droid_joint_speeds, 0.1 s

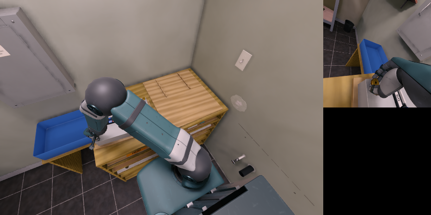R joints -42 45 111 -13 -2, 467 383 105, 1 -2 -100, 73 68 0, 18, tips 15 31 124, 21 63 125, 4 64 125. Torso joints 748. Base. Head -24 54. Camera 7 143 870, 54 -24 -81, -41 -91 0

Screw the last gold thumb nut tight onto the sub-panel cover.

[0.00, 0.05, -0.02, -0.03, 0.00, 0.97, 0.000, 0.000, 0.000, 0.000, 0.000, 0.000, 0.000, 0.000, 0.000, 0.000, 0.000, 0.000, 0.00, 0.00, 0.00]
